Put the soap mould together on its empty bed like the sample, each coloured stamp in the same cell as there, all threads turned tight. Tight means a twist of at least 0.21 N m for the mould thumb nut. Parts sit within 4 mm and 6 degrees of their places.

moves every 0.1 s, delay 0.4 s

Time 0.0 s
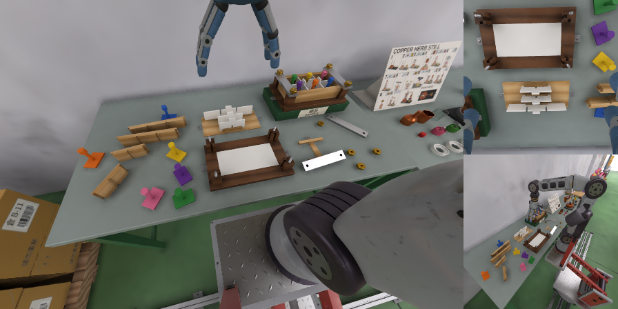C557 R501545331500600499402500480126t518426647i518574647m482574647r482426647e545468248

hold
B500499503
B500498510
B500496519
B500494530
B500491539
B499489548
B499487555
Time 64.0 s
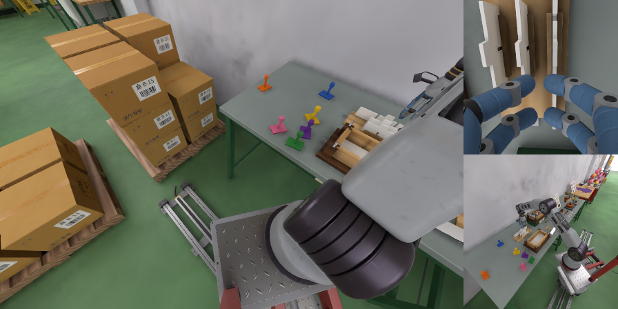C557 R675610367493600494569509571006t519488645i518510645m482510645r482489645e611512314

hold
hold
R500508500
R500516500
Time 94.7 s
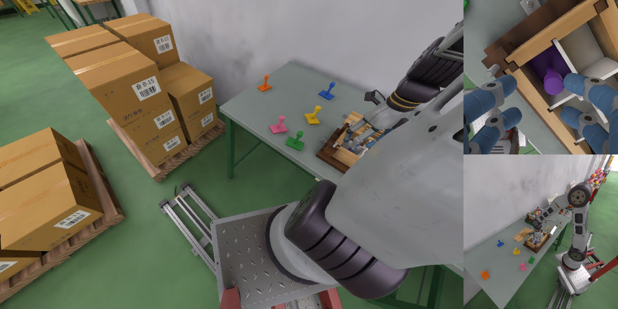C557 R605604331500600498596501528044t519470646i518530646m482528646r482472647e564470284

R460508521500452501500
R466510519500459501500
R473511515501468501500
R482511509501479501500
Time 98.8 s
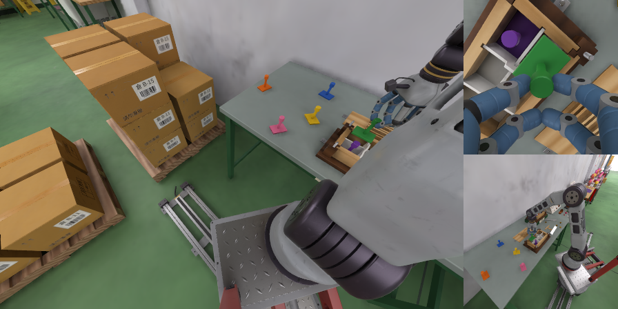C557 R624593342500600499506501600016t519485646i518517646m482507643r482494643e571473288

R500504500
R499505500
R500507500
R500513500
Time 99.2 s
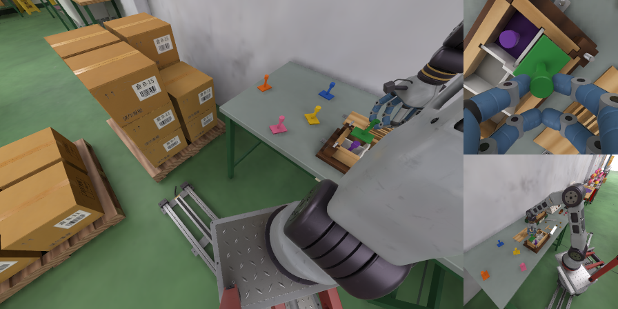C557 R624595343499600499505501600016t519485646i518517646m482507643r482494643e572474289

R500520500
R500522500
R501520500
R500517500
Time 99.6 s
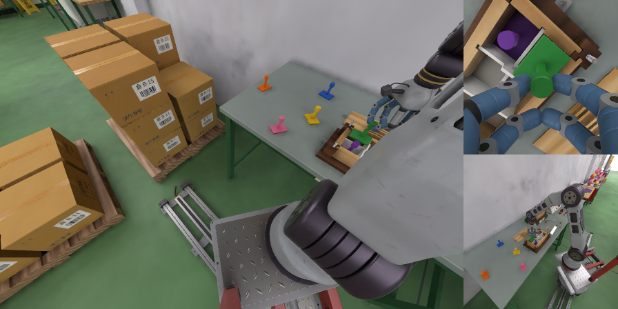C557 R624598343499600499505501600016t519485646i518517646m482507643r482494643e573474290

R500515500
R500511501
R500508500
R500504500
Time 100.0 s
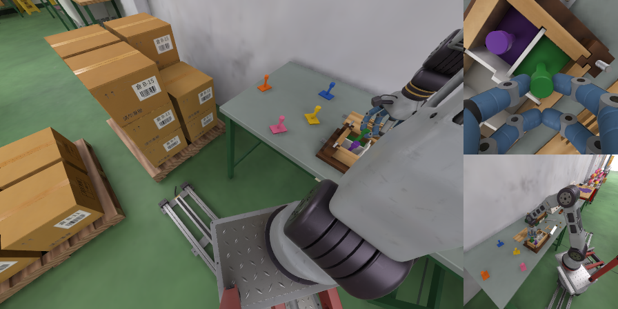C557 R624607343499600499505501600016t519485646i518517646m482507643r482494643e577477294

hold
hold
R500501500t500507498i500489496m500497499r500503499
Rt500502499i500496499m500499500r500501500
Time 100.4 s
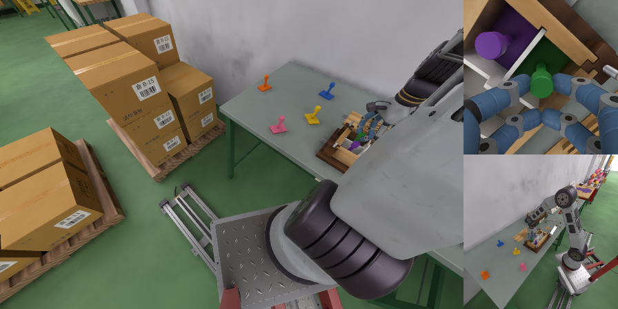C557 R624611343499600499505501600016t519485646i518517646m482507643r482494643e579479297

Rt500499500i500501500m500501500r500499500
hold
Rt500499500i500501500m500501500r500499500
Ri500501500m500501500r500499500
R500499500t500497500i500503500m500503500r500497500
R500497500t500494500i500507500m500510501r500489501
R499492501t500491500i500509500m500515502r500484502
R497486505t500489500i500511500m500517503r500482503
R490480518500498500500t500493500i500507500m500513502r500486502
R482478532500496500500i500503500m500508501
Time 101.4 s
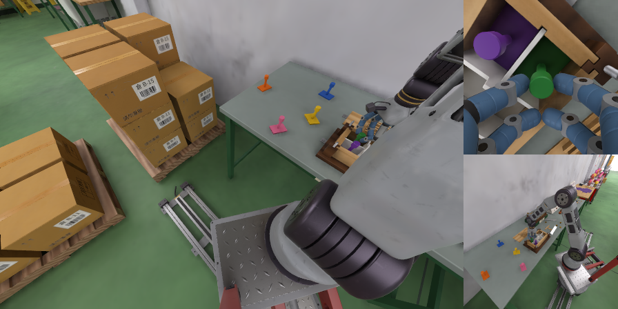C557 R624611343499600499505501600022t519482647i518520647m482509644r482492643e580479297

R475484544500495500500
R471492551500494500500i500499500m500502500
R469501555500494500500
R469506554501494500500m500501500
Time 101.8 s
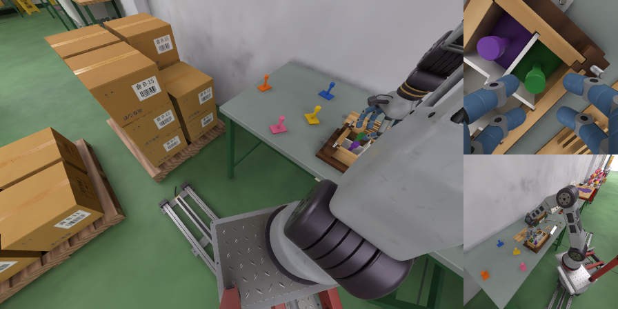C557 R621604348499600499503501600044t519471647i518531647m482527646r482473646e575477297

R472511550501495500500r500499500
R476514542501495500500
R484514529
R492511515
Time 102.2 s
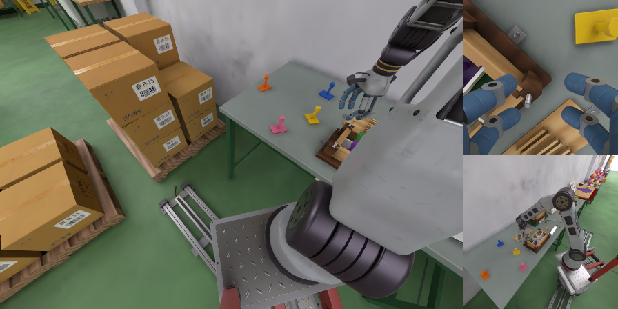C557 R610601367500600499495501600044t519471647i518530647m482529646r482471646e571480305

R497507506501499500500
hold
hold
hold
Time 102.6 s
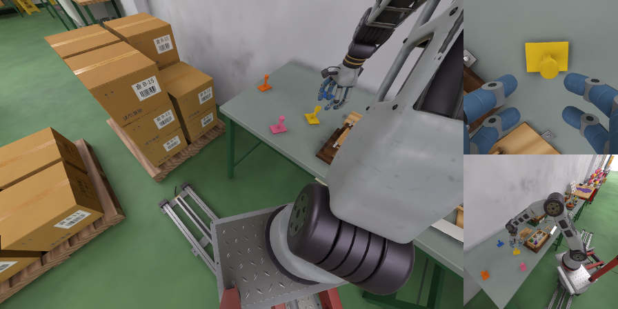C557 R600607385500600499489501599044t519471647i518530647m482530646r482470646e569486317

hold
hold
hold
R501500500
hold
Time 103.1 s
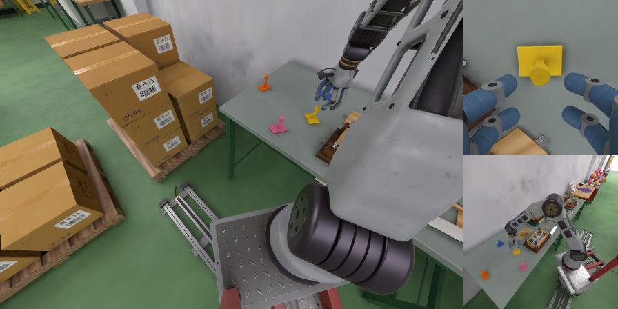C557 R599609387500600500488500599044t519471647i518530647m482530646r482470646e569487319

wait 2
R500506500t500504500i500496500m500497500r500503500
R500513500t500508500i500493500m500493500r500506500
R500517500t500511500i500490500m500490500r500510500
R500515500t500511500i500488500m500489500r500511500
R500509500t500506500i500489500m500489500r500511500
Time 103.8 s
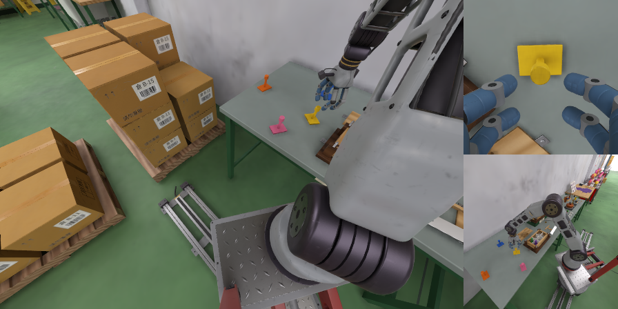C557 R599609387500600500488500599044t519471647i518530647m482530646r482470646e569487318

Rt500506500i500494500m500495500r500504500
Rt500501499i500500499m500495500r500505500
Rt500504498i500495498m500498499r500502499
Rt500507497i500489496m500493497r500507497
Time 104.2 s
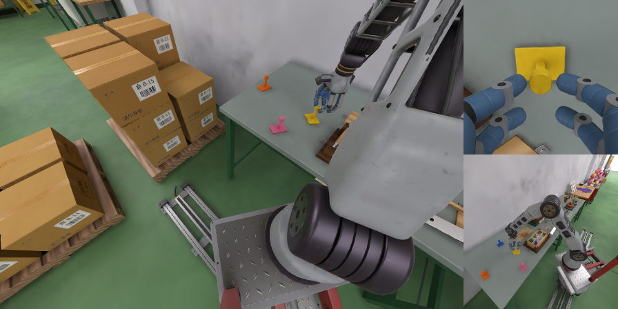C557 R599615387500600500488500599024t519481647i518521647m482521647r482478646e571490321

Rt500510496i500484494m500489495r500511495
R500499500i500484494m500490496
R500493499
R501484498i500485495
R505470494500498500500t500509497i500487496m500499500r500501500
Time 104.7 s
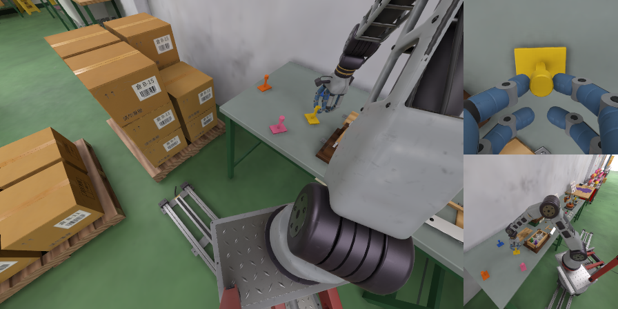C557 R599615387500600500488500599018t519484647i518518647m482512645r482488645e571490322

R509460489500495500500t500506498i500492497m500503501r500497501
R516455478500491500500t500505499i500493498m500504502r500496502
R523458467500488500500
R528466458500485500500i500492497m500502501r500498501
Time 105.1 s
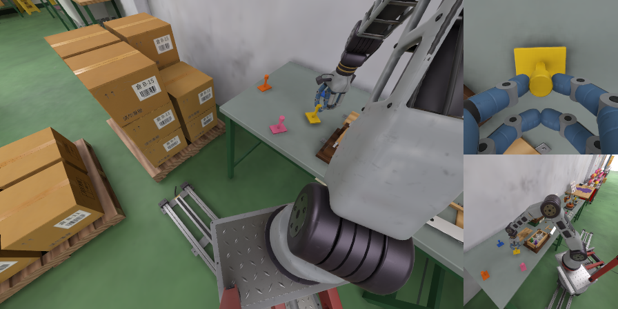C557 R599612386500600500488500599017t519484646i518517646m482506643r482493643e570488320

R532476454500483500500t500507498i500490497m500499500r500501500
R534486451499482500500t500508497i500489496m500497499r500503499
R535492449499482500500t500509497i500488496m500496498r500504499
R535499449500482500500t500509496i500486495m500495498r500505498
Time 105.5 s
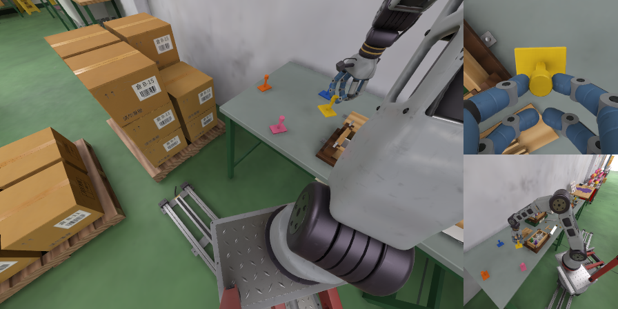C557 R606594377500600500476500597018t519483647i518517647m482509644r482490644e569480307

R535504450500482500500t500510496i500485495m500496498r500505498
R531509455499483500500i500485494
R526512463499486499500
R517513476499491499500
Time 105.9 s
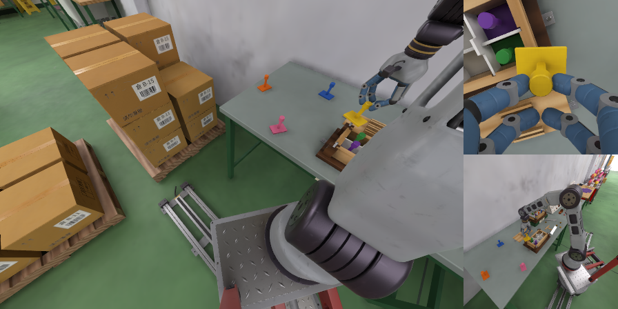C557 R620587356499600501451499587018t519484647i518517647m482508644r482491644e570474293

R509511487499495500500
R503506495t500508497i500487496m500499500r500501500
Rt500505498i500491497m500503501r500497501
R500500500500500499500i500493498m500504501r500496501
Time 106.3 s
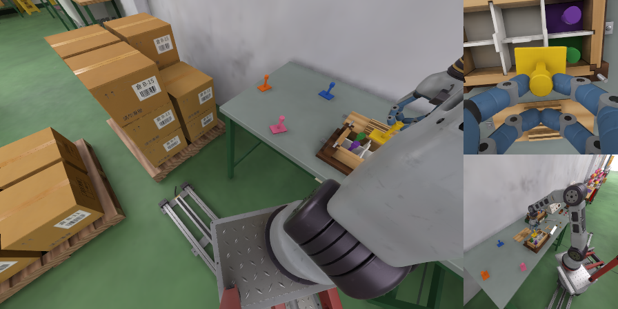C557 R634590337499600501431498573017t519484647i518517647m482506643r482493643e575474286

Rt500505498
hold
hold
R500502500
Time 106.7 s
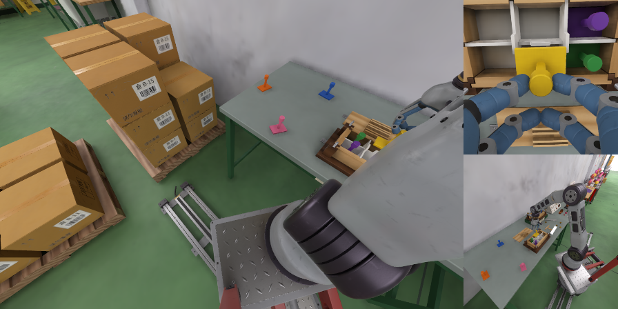C557 R636593333499600500428499570017t519484647i518517647m482507644r482492644e577474286

R500505500500500501500
R500505500
R500504500
R500505500
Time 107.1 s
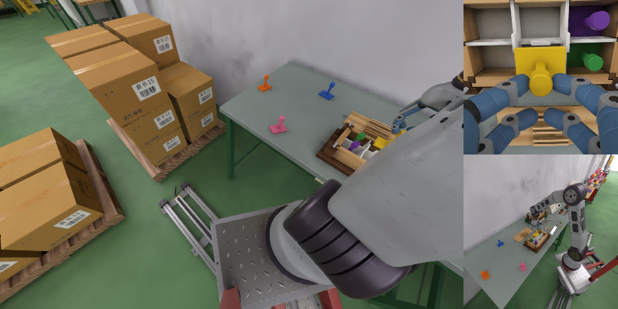C557 R636593333499600500428499570018t519484647i518517647m482510644r482489644e577474286

R500508501
R500514500
R500519500
R501521500
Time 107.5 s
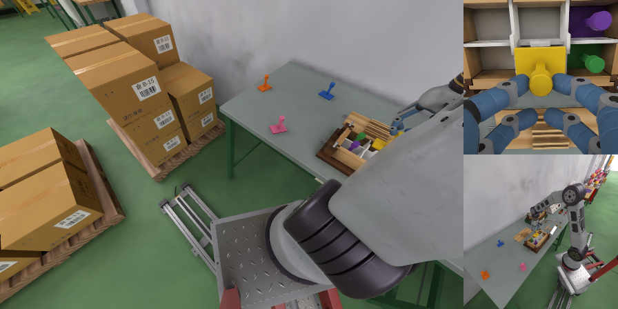C557 R636595333498600500428499570018t519484647i518517647m482510644r482489644e578475286

R501520500
R500517500
R500515500
R500512500
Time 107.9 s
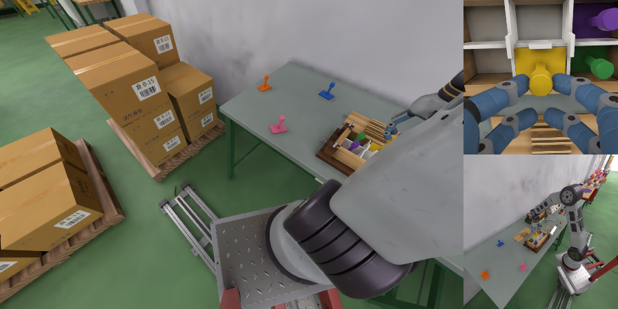C557 R636602333498600500428499570018t519484647i518517647m482510644r482489644e580476288

R500508500
R500504500
hold
hold
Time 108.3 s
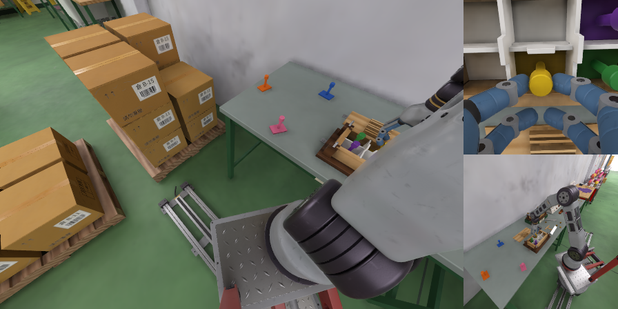C557 R636609333498600500428499570018t519484647i518517647m482510644r482489644e584479291

R500500500t500504499i500494498
R500501500t500501499i500498499
Rt500499500i500501500
Rm500501500r500499500
Rt500499500i500501500m500502500r500498500
Rt500499500i500501500
R500499500t500497500i500503500m500504500r500496500
R500497501t500494500i500506500m500509501r500492501
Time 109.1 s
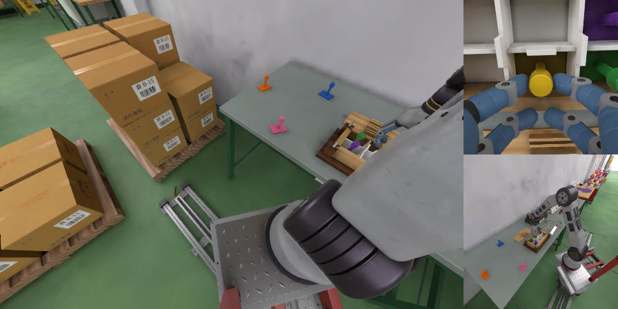C557 R636611333498600500428499570020t519482647i518519647m482510644r482489644e586480292

R500493502t500491500i500509500m500513502r500487502
R500488505500502500500t500491500i500509500m500515502r500486502
R499482516500505500500r500489501
R499478530500509500500
R498479545500513500500m500503500
R497484554500516500500
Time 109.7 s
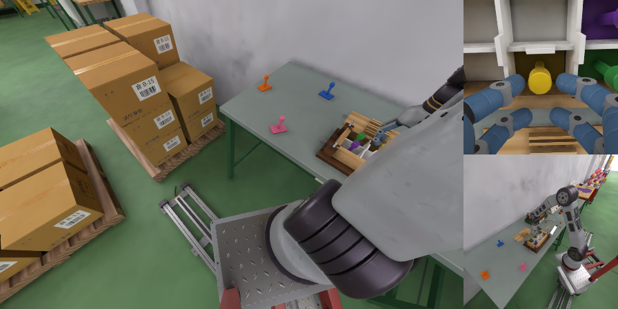C557 R636610334498600500428499570032t519476647i518524647m482518645r482481645e585479292

R497491559500517500500
R497494560500517500500
R497497561500518500500
R497499561500518500500
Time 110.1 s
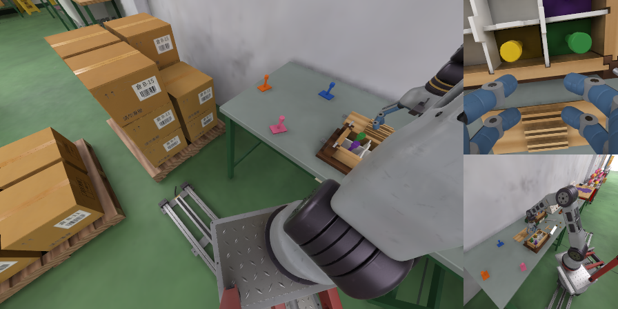C557 R636600349499600500440499580044t519471647i518530647m482529646r482471646e582481298

R497502560501518500500
R497504560501518500500
R497505560500517500500
R497507560500517500500
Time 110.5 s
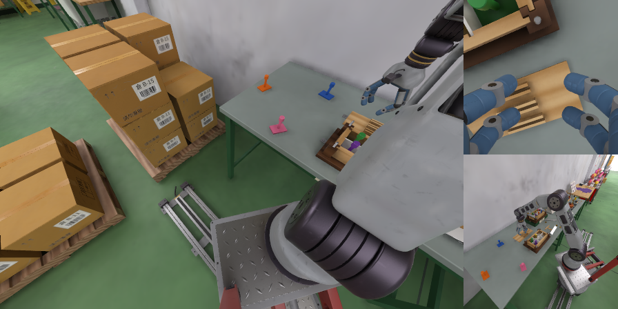C557 R634598375499600499464500593044t519471647i518530647m482529646r482470646e584490313

R497509559501518500500
R497511558501517500500
R497513552501515499500
R498515543501512499500
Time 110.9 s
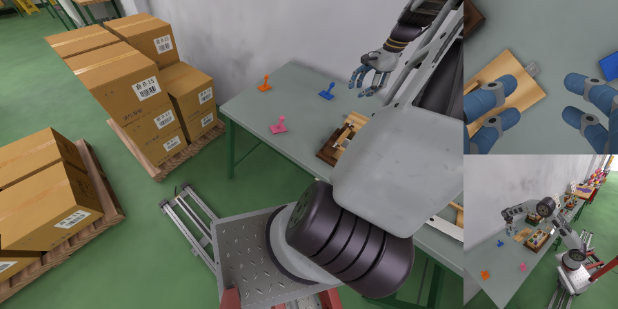C557 R633599398499600499486501599044t519470647i518530647m482529646r482470646e586500325

R499513528501508500500
R500511515501504500500
R500505506
hold
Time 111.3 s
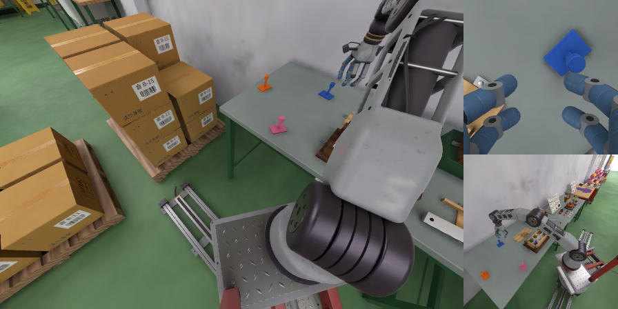C557 R632605425500600499514501599044t519471647i518530647m482530646r482470646e589528345

R501500500500500500500
hold
hold
R500506500t500502499i500497499m500499500r500501500
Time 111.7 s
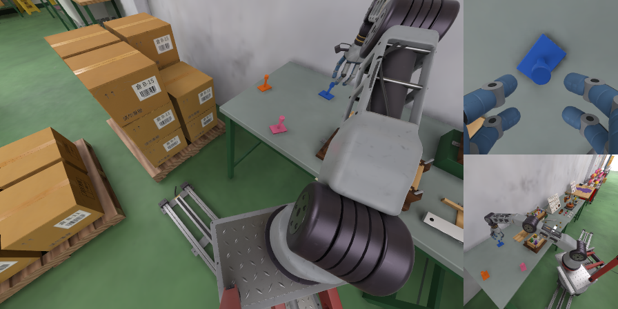C557 R631609431500600499519501598044t519471647i518530647m482530646r482470646e589534348

R500513500t500506499i500494499m500495500r500505500
R500517500t500509500i500491500m500492501r500508501
R500514500t500511500i500489500m500489500r500511500
R500509500t500511500i500488500m500488500r500512500
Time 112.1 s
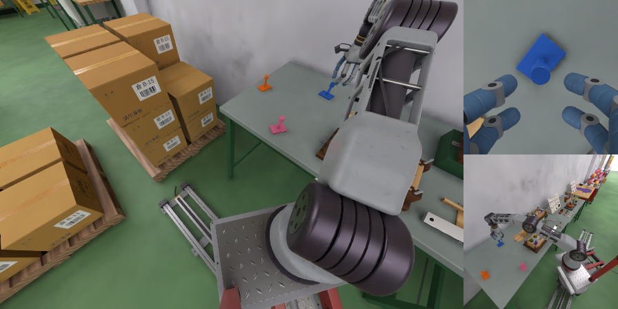C557 R632609431500600499519501598044t519470647i518530647m482530646r482470646e589535348

Rt500501500i500497499m500497499r500503499
Rt500504499i500492498m500492498r500508498
Rt500507497i500488495m500490496r500510496
Rt500509497i500487496m500488496r500512496
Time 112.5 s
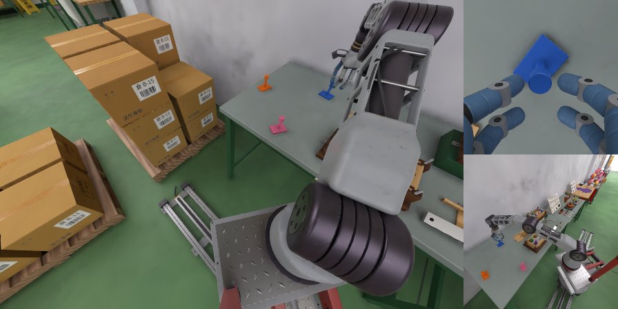C557 R632616431500600499519501598024t519481646i518521647m482521647r482479647e590536348

Rt500510497i500487496m500491497r500509497
R500499500
R500494498
R501486494i500487495
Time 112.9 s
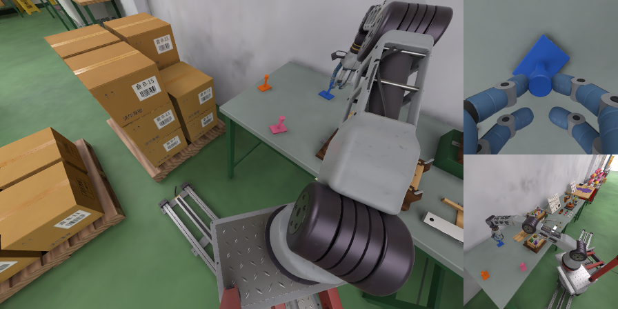C557 R632616431500600499519501598017t519483646i518516646m482511644r482489644e590536348

R502477484
R503473471500499500500
R504472457500498500500
R504475448
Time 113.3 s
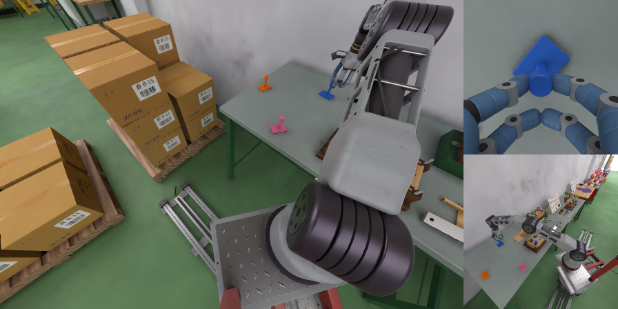C557 R632614430500600499519501598017t519484646i518517646m482507643r482493643e589534347

R504478443499498500500
R504482442499498500500
R504486441499498501500
R504487441499498501500
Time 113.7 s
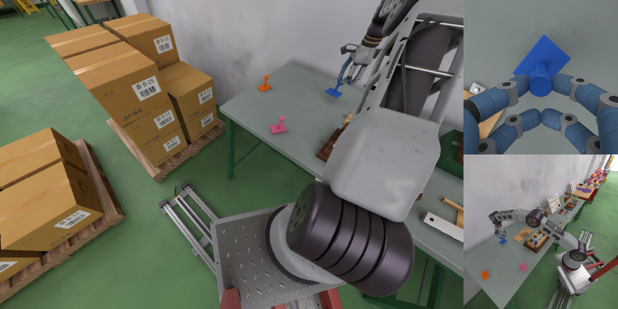C557 R633605419500600500518500598017t519484646i518516646m482507643r482493643e588518339

R505489441499498500500
R505490441500498500500
R505492440499498500500
R504492440499498500500
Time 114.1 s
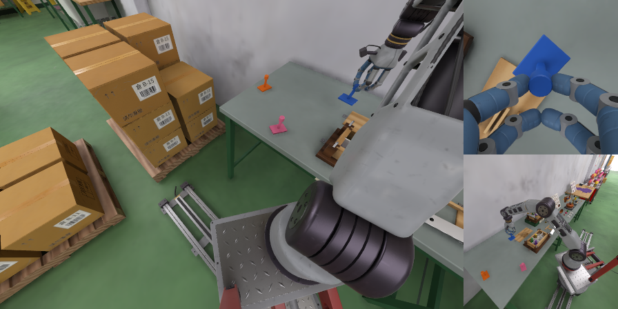C557 R635596394500600500515500599017t519484646i518516646m482507643r482493643e586497322

R504494441499498500500
R505495440499498501500
R505496440499498501500
R505497440499498500500
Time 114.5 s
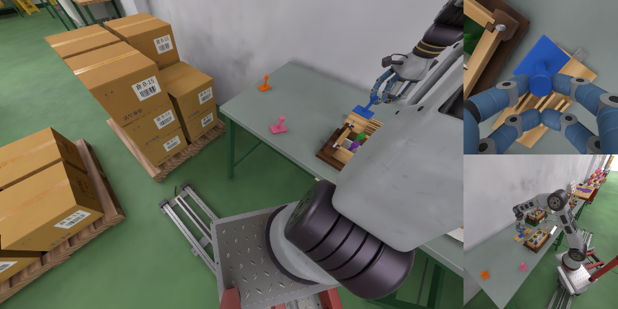C557 R637592368500600500512500599017t519484646i518516646m482507643r482493643e583484305

R504499440499498500500
R504501441499498500500
R504504447500498500500
R504506455
